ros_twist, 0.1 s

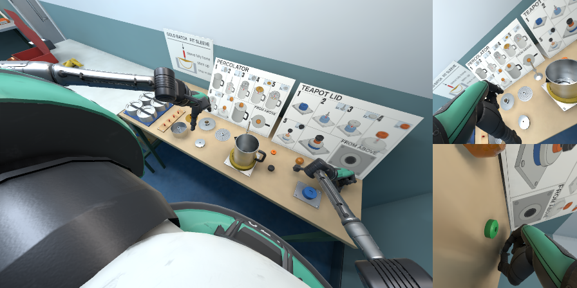R 514 -322 809, -22 -74 -63, 96 -29 1, 0, tips 18 36 106, 19 52 108, 7 44 68, -10 42 60, -22 41 55. L 386 296 1032, 1 0 -100, -100 1 -1, 70, tips 15 12 123, 15 -103 125, 6 -44 74, -10 -40 66, -21 -39 60. Base. Head 31 54. Camera 70 38 1433, 49 30 -82, 51 -86 -1

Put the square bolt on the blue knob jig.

right_twist: {linear: {x: 0.000, y: 0.000, z: 0.000}, angular: {x: 0.00, y: 0.00, z: 0.00}}
right_gripper: {position: 0.000}
right_thumb: {thumb_x: -0.005, thumb_y: -0.012, thumb_z: 0.000}
right_index: {index_x: 0.000, index_y: 0.015, index_z: 0.001}
right_middle: {middle_x: 0.000, middle_y: 0.000, middle_z: 0.000}
right_ring: {ring_x: 0.000, ring_y: 0.000, ring_z: 0.000}
right_little: {little_x: 0.000, little_y: 0.000, little_z: 0.000}
left_twist: {linear: {x: 0.000, y: 0.000, z: 0.000}, angular: {x: 0.00, y: 0.00, z: 0.00}}
left_gripper: {position: 0.070}
left_thumb: {thumb_x: 0.000, thumb_y: 0.000, thumb_z: 0.000}
left_index: {index_x: 0.000, index_y: 0.000, index_z: 0.000}
left_middle: {middle_x: 0.000, middle_y: 0.000, middle_z: 0.000}
left_ring: {ring_x: 0.000, ring_y: 0.000, ring_z: 0.000}
left_little: {little_x: 0.000, little_y: 0.000, little_z: 0.000}
cmd_vel: {linear: {x: 0.000, y: 0.000}, angular: {z: 0.00}}
head: {pan: 0.00, tilt: 0.00}
